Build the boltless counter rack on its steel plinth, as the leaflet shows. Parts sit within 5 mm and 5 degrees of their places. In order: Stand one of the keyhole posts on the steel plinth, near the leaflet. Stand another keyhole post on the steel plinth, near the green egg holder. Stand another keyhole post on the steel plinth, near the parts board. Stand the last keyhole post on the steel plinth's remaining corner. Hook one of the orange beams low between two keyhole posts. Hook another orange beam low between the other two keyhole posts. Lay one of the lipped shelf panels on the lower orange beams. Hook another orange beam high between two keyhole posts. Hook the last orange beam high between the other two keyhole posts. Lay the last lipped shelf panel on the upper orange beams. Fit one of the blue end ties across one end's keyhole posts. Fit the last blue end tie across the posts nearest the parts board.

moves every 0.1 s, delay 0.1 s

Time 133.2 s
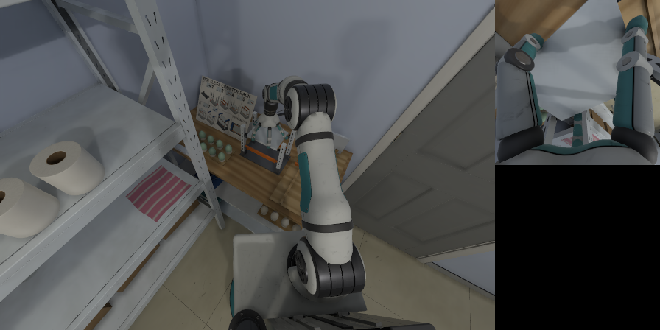C556 R525687430500600500446500416147t500416647i599468641m546565648r454565647l404469642e535573342

R501515499
R501516499
R501519499
R501523499
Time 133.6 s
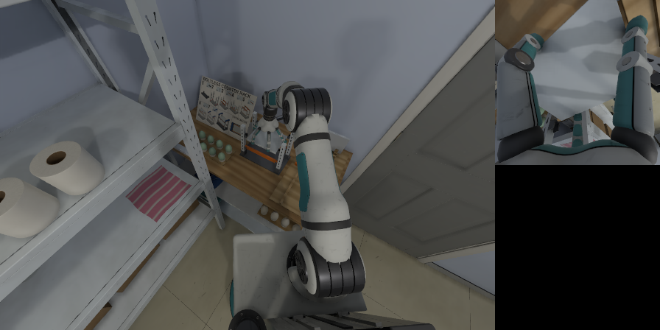C556 R525695430500600500446500416147t500416647i599468641m546565648r454565648l404469642e535577344

R501523499
R501520498
R501511499m499486502
R501503499
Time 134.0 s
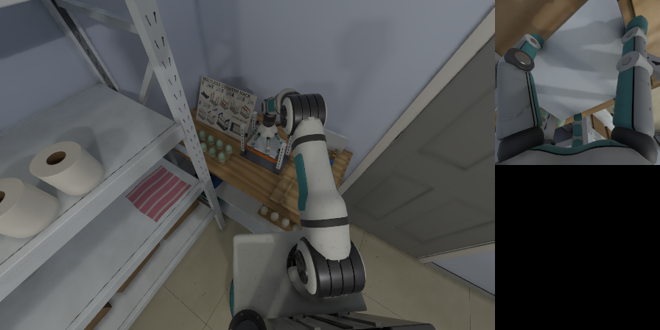C556 R525705430500600500446500416147t500416647i599468641m546565648r454565648l404469642e534583347

hold
hold
hold
R501500499
R500502499
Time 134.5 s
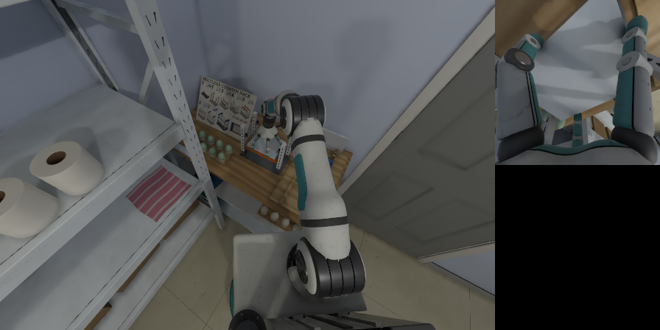C556 R525706430500600500446500416147t500416647i599468641m547565648r454565648l404469642e534584347

R500503499499499500500
R500504499
R501505499
R501504499
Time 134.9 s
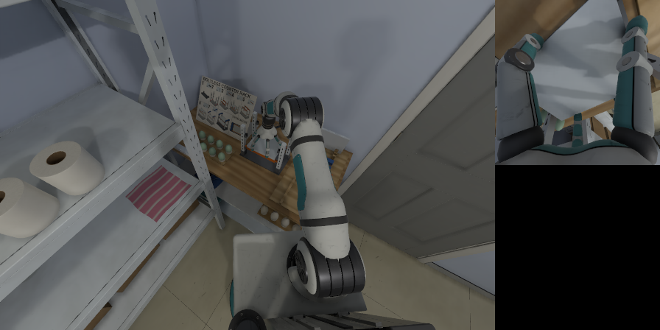C556 R525708430500600499446499416147t500416647i599468641m547565648r454565648l404469642e534585348

R501504499
R501504499t501521503m500486501r498486501
R501504499
R501502499
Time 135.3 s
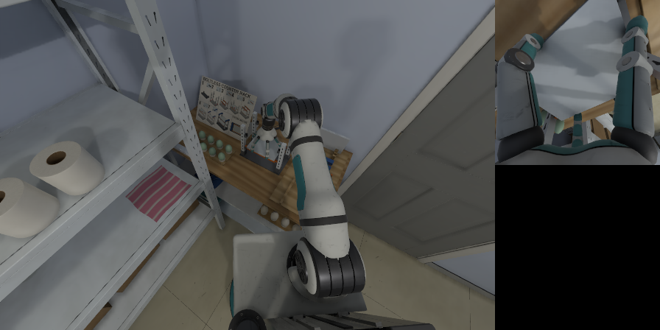C556 R524711430500600499446499416147t500416647i599468641m547565647r454565648l404469642e534587348

hold
R501499499
hold
Rt501520503i501499499m497488502r501487502l505501503
Rt500509502i501500499m499494501r500494501l503501502
Rt500499500i501500500m501500500r499500500l501500500
Rm501500500l501500500
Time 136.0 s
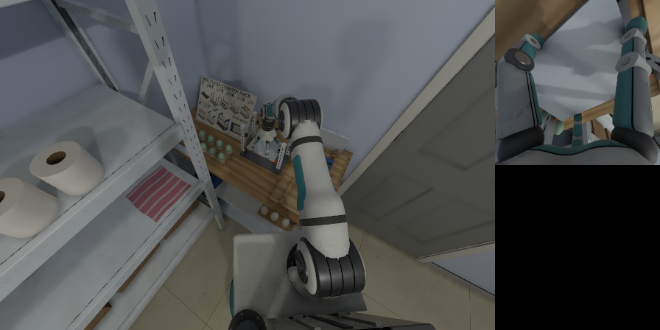C556 R524712430500600500446499416148t500415647i598468641m547566647r453565647l403469641e534588349

Rm501500500r499501500l501500500
Rt500500501m501501500
Rt500499500i499500501m502501500r499501500
Rt500497500i501500500m504505500r496504500l499500500
Ri507497495m504505500r495505500l492497495
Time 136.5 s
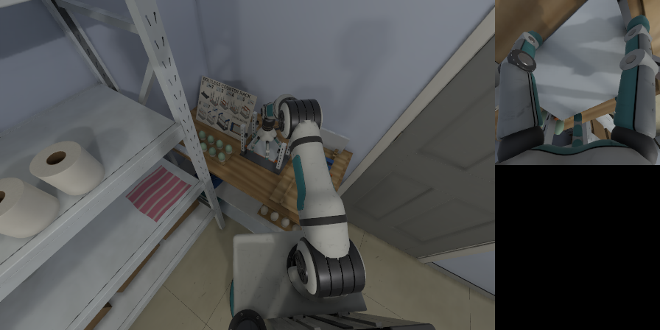C556 R524712430500600499446499416154t500412647i600468640m549568647r452567647l404469641e534588349

Ri506498495l488496492
Ri511496491r498502500l489496492
R501493499l491497493
R501482499
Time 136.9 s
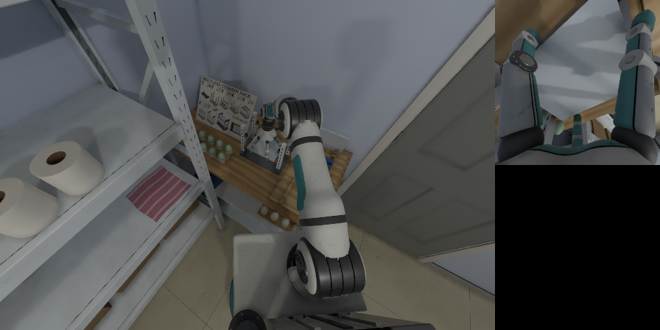C556 R524712430500600499446499416158t500410646i604466637m553572647r447572647l393465634e534588349

R501472499l497499497
R501468498i503499497
R501460499l499500499
R501450499l496499497
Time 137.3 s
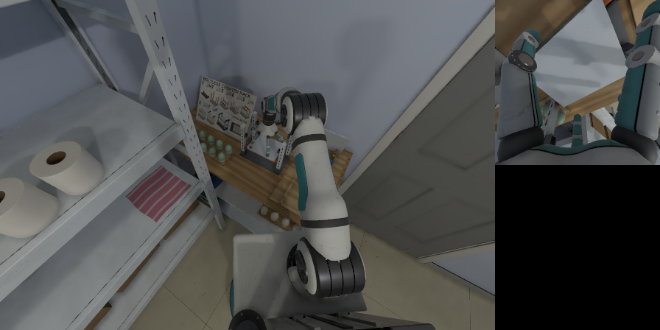C556 R524700430500600500446499416158t500410647i611464631m553572647r447573647l390464632e534581346

R501444499l497499497
R501443499
R501449500
R501459500
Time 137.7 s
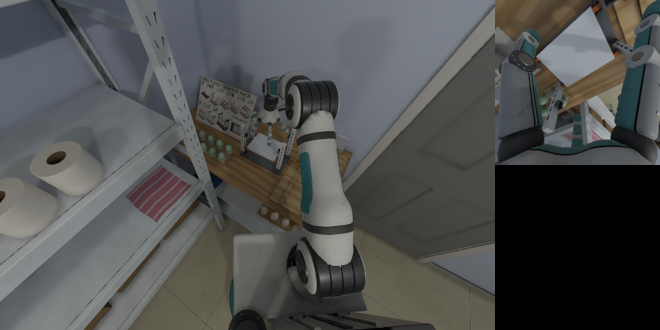C556 R524677430500600500446500416158t500410647i611464631m553572647r447573647l388463629e535570340

R501475499
R501489499
hold
hold
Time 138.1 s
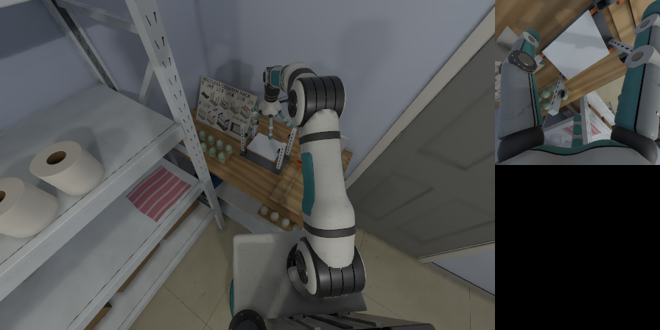C556 R524668430500600500446499416158t500410646i611464631m553572647r447573647l387463629e535565337

hold
hold
R511497497502510501500t500503500m499499500r501498500
R522496495504520501500t500506500m497496500r503495500
R532494492506529501500t500509500m495493500r505493500
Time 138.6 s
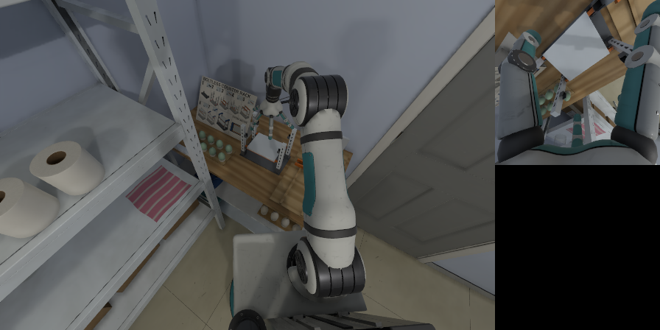C556 R527668430499600501438500421158t500412647i611464631m552571647r448571647l387463629e536564336

R537494490507535501500t500510500m494492500r506492499
R539493488507538502500t500510500m494492499r506492499
R539494487507539504500t500507500m494492500r506492500
R540495486507539505500t500505500m494491500r506492500
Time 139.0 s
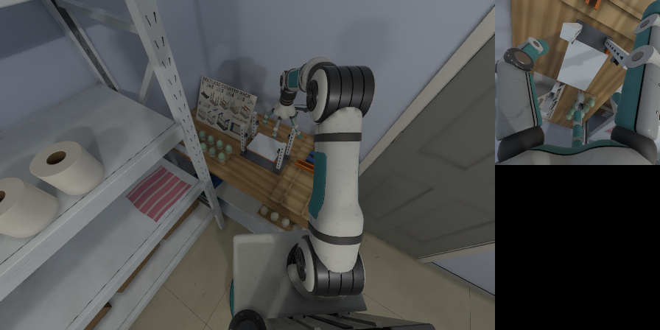C556 R542665426500599512407504462135t500425647i611464631m545561647r455561647l387463629e542556330

R540497485507539505500t500505500m493491500r507491500
R540499484507538506500t500506500m493491500r507491500
R539502483506538506500t500507500m493491500r507491500
R538507482504538507500t500508500m494491500r507491500
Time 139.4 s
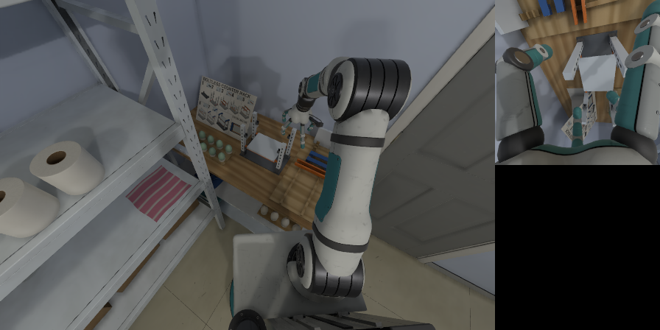C556 R559665421501598522402496519114t500431647i611464631m537551647r463551647l387463629e549549322

R536513482503539508500t500508500m493491500r507491500
R533522481500539508500t500508500m493491500r507491500
R530529481497538508500t500508500m493490500r507491500
R527535481495538508500t500508500m493490500r507490500
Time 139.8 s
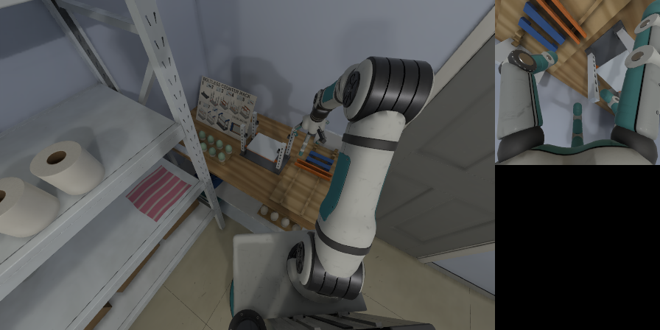C556 R574672413503597523430486570090t500441647i611464631m529540647r471540647l387463629e554548320

R525538482494538508500t500509500m493490500r507490500
R523539482494538507500t500510500m493490500r507490500
R522538483493539506500t500511500m493490500r507490500
R522537484493539505500t500511500m493490500r507490500
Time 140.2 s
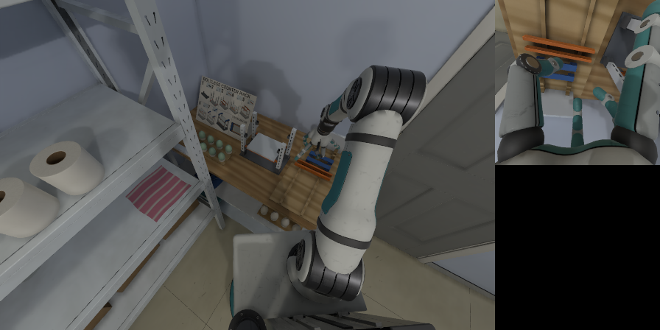C556 R584689405502599513480488597063t500453647i611464631m521529647r479529647l387463629e561555326

R522537484494539504500t500511500m493490500r507490500
R520540483494538502500t500511500m496495500r504495500
R518542484495535501500t500511499m496495499r504495499
R513538489496525501500t500511499
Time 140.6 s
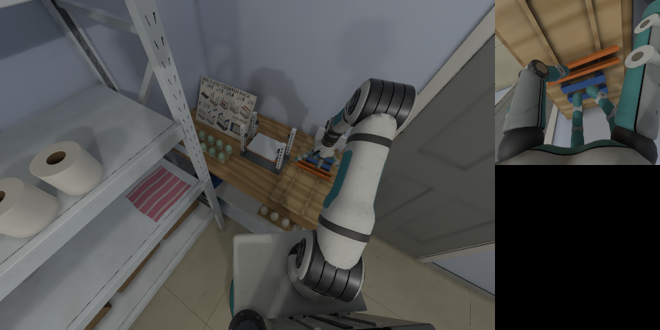C556 R593706398501600502536498593038t500467647i611464631m514519647r486519647l387463629e568565333

R508530493498514501500t500511500r502497500
R503516496500506500500t500502499i501500499m498496498r502496498l501500501
R500504498t500499500i502500498m500499500r501499500l499500500
R499499499t500501500
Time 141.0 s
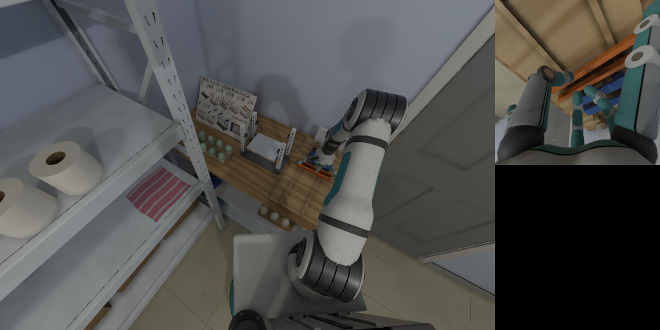C556 R596717396500600500554500584026t500476646i611464631m512516646r489516646l387463629e572574337

Rt500503501m500501501
Rt500504500
Rt500503499i502499498m498497499r502497499l500499500
Rt500508496i499500500m495493496r505493496l502501502
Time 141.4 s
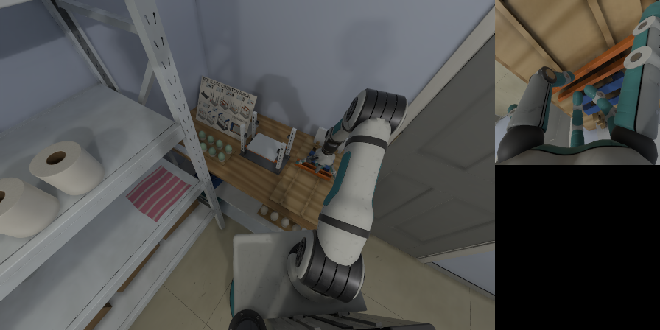C556 R596717396500600500554500584025t500479646i610465632m512516647r489516647l388464630e572574338

Rt500501500i504498496m500501500r499500500l499500499
Ri504498496m502502501
Ri504499496m503504502r497504502
Rt500499501
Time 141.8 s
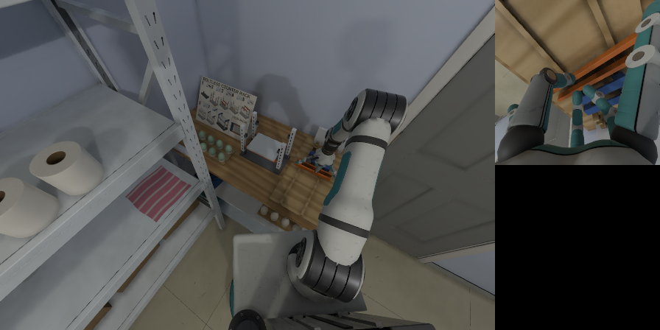C556 R596717396500600500554500584022t500481646i612463630m511515646r489515646l388464630e572574338

R499499499
hold
hold
hold
R500510500
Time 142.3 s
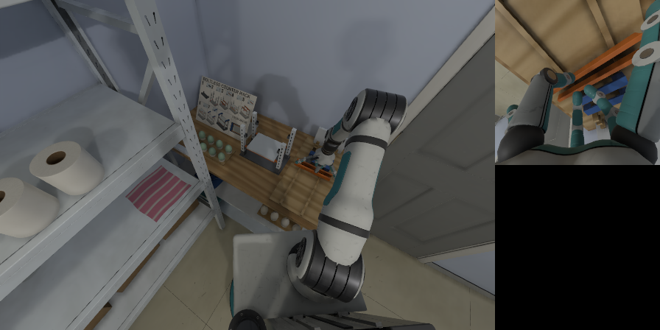C556 R596717396500600500554500584024t500480646i612464629m512516646r488516646l387464629e572574338

R500520500
R500522500
R500517500
R500514499
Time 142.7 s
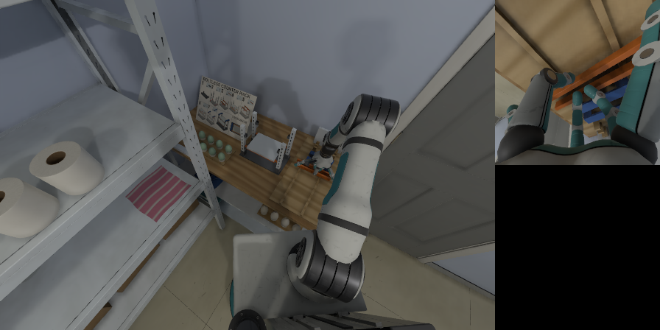C556 R596725396500600500554500584024t500480646i613464629m512516646r488516646l387464629e573579340

R499513498
R500507499
R500502499
R500502499
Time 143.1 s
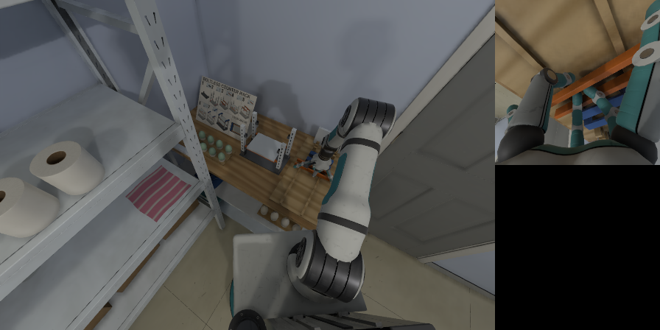C556 R596729397500600500554500584023t500480646i613464629m511515646r488515646l387464629e574583342

hold
Rt500502500m500501501r501500501
Rt500505500m498498501r503497501
Rr503497500
Rt500505500m497497500r504496500
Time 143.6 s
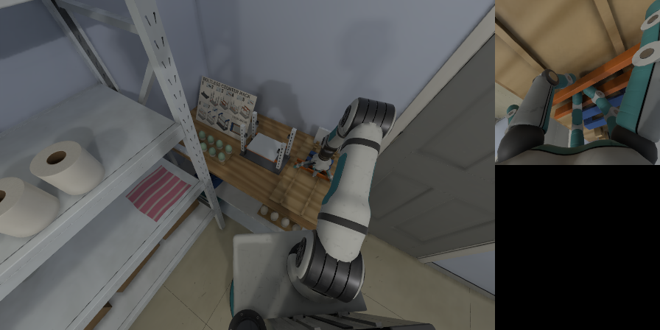C556 R596729397500600501554499584020t500482647i613464629m511514646r489514647l387464629e574583342

Rt500505500m497496500r504495500
Rt500505500m497496500
Rt500501500m497496500r504495499
Rt500505496i499500501m497496497r503495496l501500501
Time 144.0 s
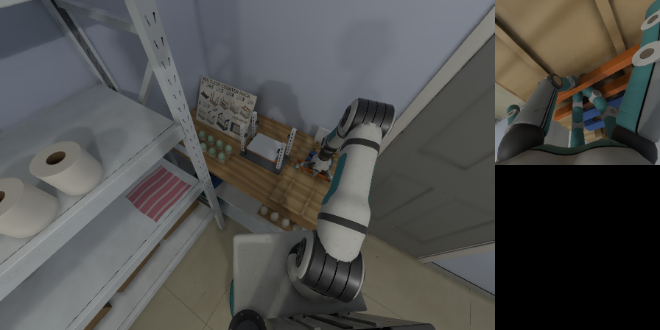C556 R595729396500600500554500584010t500487647i613464629m508511647r493510648l387464629e573583342

Rt500514491i496501504m493490492r508489491l504501504
Rt500522485i494502505m489485487r511484487l506502505
R500496500t500523484i494502505m489485487r511484486l506502506
R500485500i494502505r511484487l506502505
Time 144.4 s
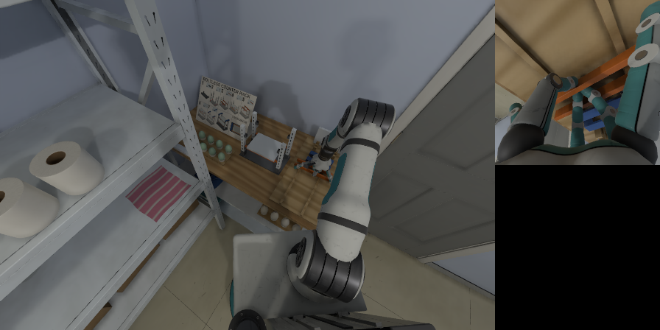C556 R595729396500600500554500584007t500488646i610465632m507509646r494509646l390464632e573583342

R500473499t500522485i494502505l506502505
R499465498i494502504l506502505
R499460499500498501500i494502504l506502504
R497453501502492502500i493502504l503501502
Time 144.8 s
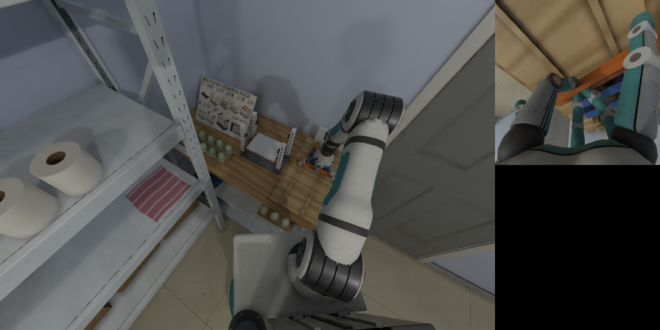C556 R595720396500600500554500584006t500489646i602467638m507509645r495509646l397467638e572576339

R495447503505486503500i493502504m490485488r510483488
R491442504508480504500i493502504l503501502
R488441506511475504500i494502503
R484441508513473502500
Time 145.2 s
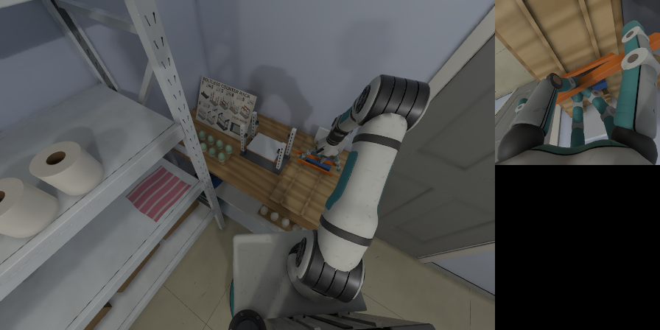C556 R593698398496600507537495593006t500489646i594470643m507509645r494509646l401468640e569561329

R481442509513473500500i496501502
R475446513511477497500
R470453519508484495500
R462465526503496495500
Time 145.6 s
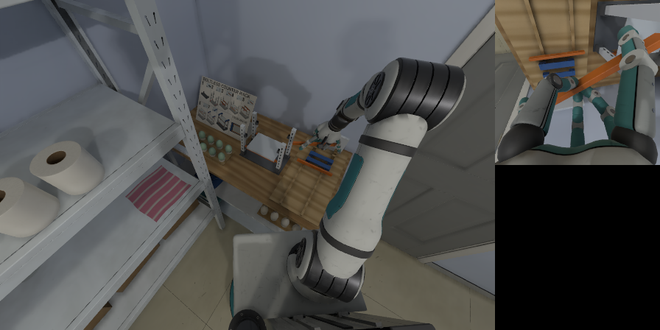C556 R583671405491597523497476597006t500489646i589471645m507509645r494509646l403469642e562547317

R457478530498508496500
R452488531496515498500
R449493529494519501500
R446496525492520505500
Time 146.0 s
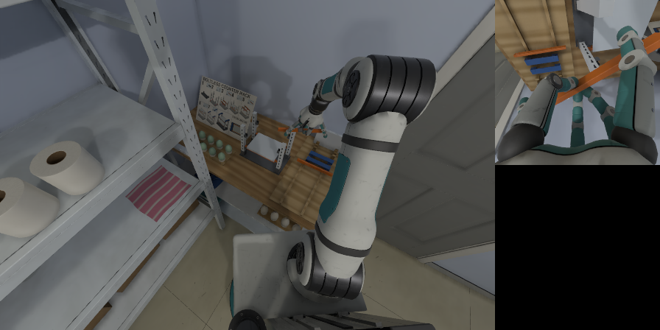C556 R564663417499598521507479598006t500489646i589471645m507509645r494509646l403469642e553546318

R444497522490520507500m490484488r509482487
R443499521489522505500
R446503522489524501500
R462516520491520498500
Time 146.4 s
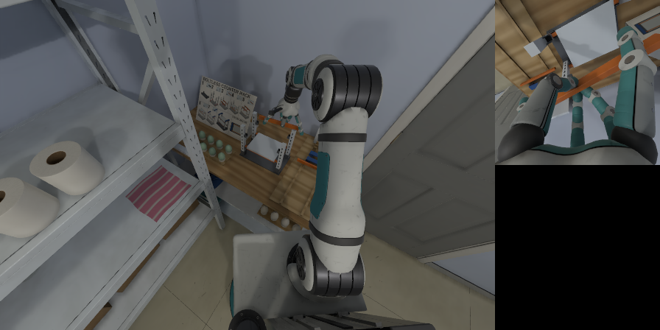C556 R540663427497600506539495592006t500489646i589471645m507509645r494509646l403469642e544555329

R480529518495514498500
R497534515498507499500
R506533512
R510529510
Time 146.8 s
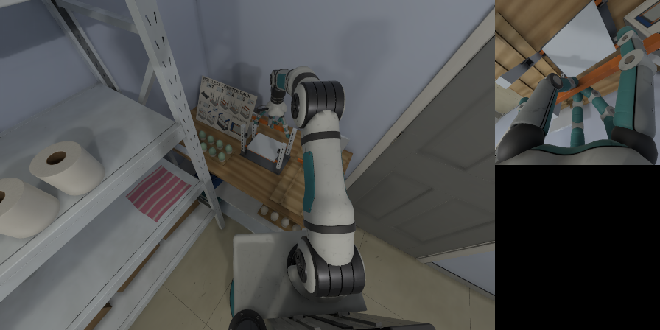C556 R533675434501600499554501584006t500489646i589471645m507509645r494509646l404469642e539570340

R508523509
R505513505
R502504501501500500500
R501498499
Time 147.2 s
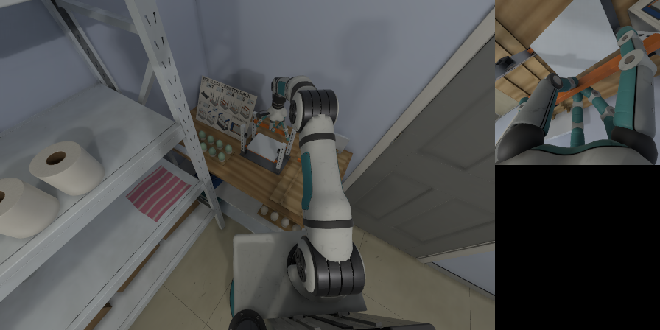C556 R535684438500600499554501584006t500489646i589471645m507509645r494509646l404469642e540578345

Rm491484488r508482487
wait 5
R502498499
hold
hold
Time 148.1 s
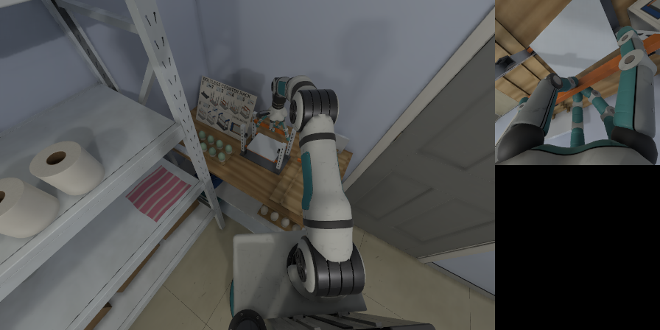C556 R535683438500600500554500584006t500489646i589471645m507509645r494509646l404469642e540578345

hold
R502499499
R503499501
R505499503500500501500
R505499504m492483489r508482488
R505500503
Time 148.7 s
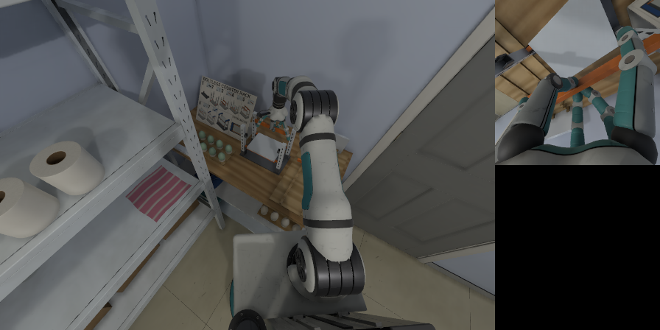C556 R536683439500600500554500584006t500489646i589471645m507509645r494509646l404469642e540579346

R504500503500499501500
R505499503
R505499503
R504499503
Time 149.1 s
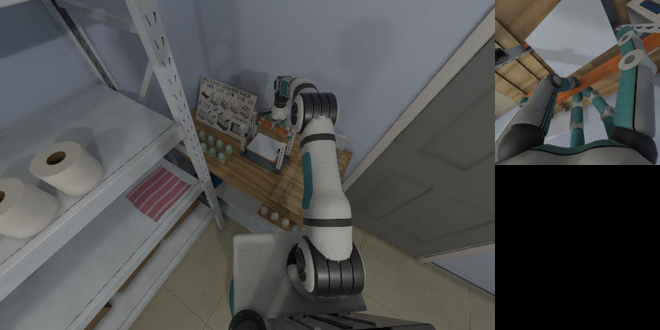C556 R538684441499600499554501584006t500489646i589471645m507509646r494509646l404469642e541581347

R503501502
R502502500
R501504499
R501504499
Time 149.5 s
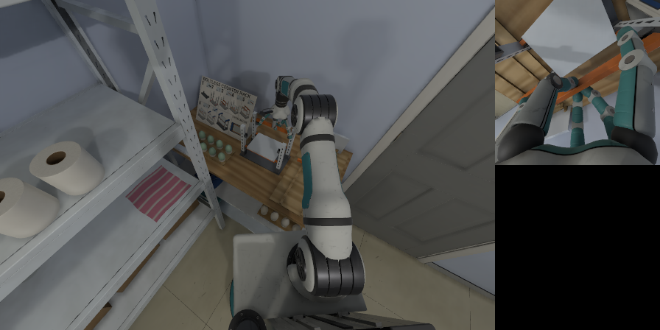C556 R539684442499600499554501584006t500489646i589471645m507509646r494509646l404469642e542583347

R501505499
R501505499
R501505498
R501504498
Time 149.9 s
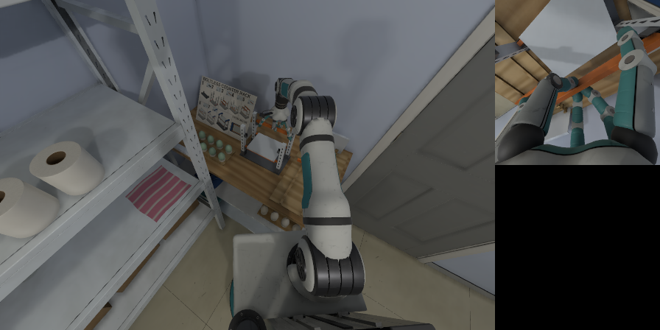C556 R539687442499600499554501584006t500489646i589471645m507509646r494509646l404469642e542585348

R501504499
R501503499
Rm492483488r507482488
hold
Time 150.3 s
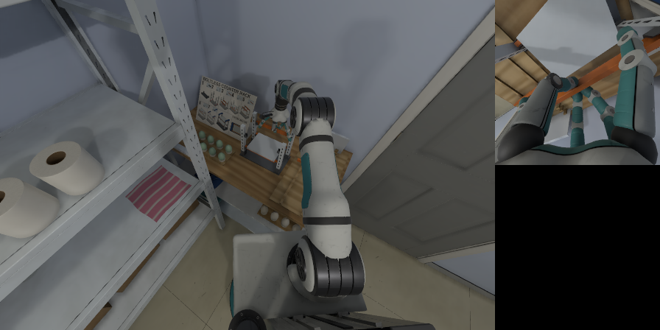C556 R539689442499600499554501584006t500489646i589471645m507509646r494509646l404469642e542586348

R500499499
hold
Rt500513492m496490494r504489494
Rt500501499m500499499r500499499
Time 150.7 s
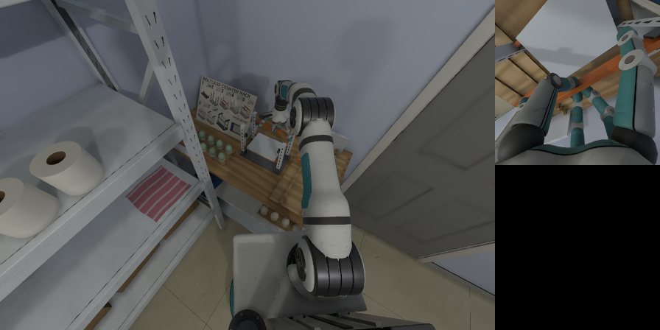C556 R539690442499600499554501584006t500489646i589471645m507509646r494509646l404469642e542586348

Rt500499500m500501500r500501500
Rm500501500r500501500
Rt500500499m501500500r499500500
Rt500500499m501500499r499500499
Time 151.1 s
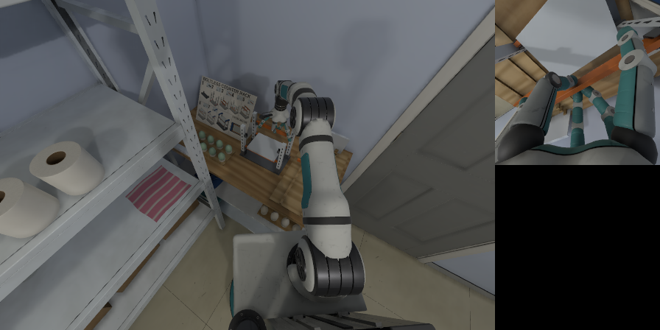C556 R539689442499600499554501584011t500486647i589471645m508511646r493510647l404469642e542586348

Rt500496499m502503499r497503499
Rt500493500i512496493m504506500r495507499l492497494
Ri516495490r496506500l491497493
Rt500497501i516495490m502503501r497504501l491497493
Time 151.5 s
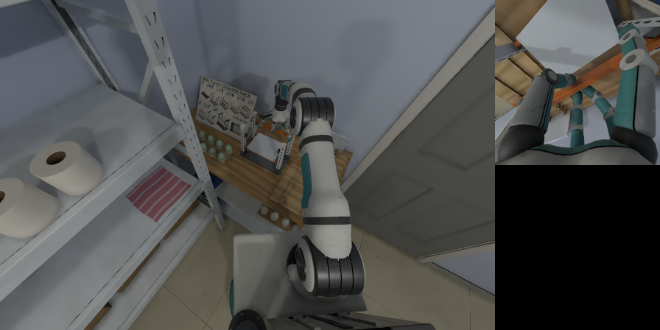C556 R539689442499600499554501584020t500481646i594469643m510514646r490514645l400468640e542586348

R501494498i512496491r499501501l490497492
R501484499i509497493l492497493
R499473496i507498494
R494465488l497499497
